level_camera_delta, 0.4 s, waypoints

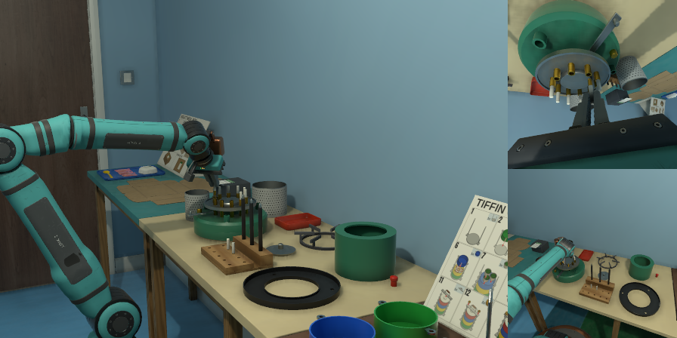R -138 437 1952, 22 76 61, -94 0 33, 7. Camera 614, 0 20 98, 100 2 0

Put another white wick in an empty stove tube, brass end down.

R500505501499502500493
